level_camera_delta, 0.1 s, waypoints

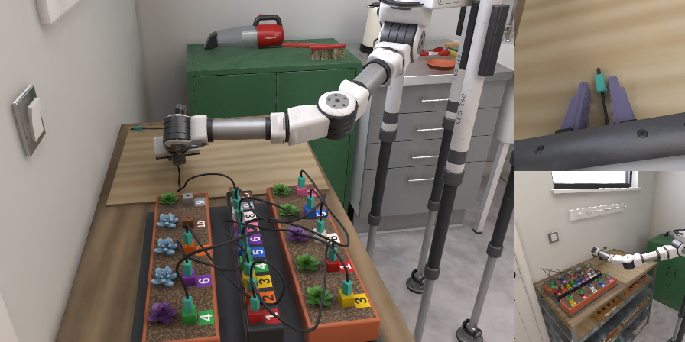R -224 575 1130, -19 65 74, 97 0 24, 24. Base. Camera 609, -1 48 87, 100 1 0

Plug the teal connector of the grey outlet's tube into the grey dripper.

R498507506499501500500 B500500500
